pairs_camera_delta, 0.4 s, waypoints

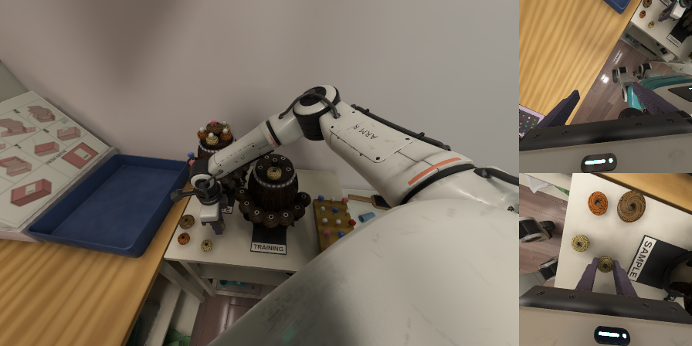R -143 186 626, 0 71 71, -8 -71 70, 36. L -333 162 -36, 0 71 71, 83 -40 39, 128. Base. Head -34 45. Camera 600, 0 -71 -71

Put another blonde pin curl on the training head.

R: position x=+30 y=-121 z=-96 grip=-7 | L: position x=+0 y=+0 z=+0 | base forward=+0 left=+0 turn_left=+0.0
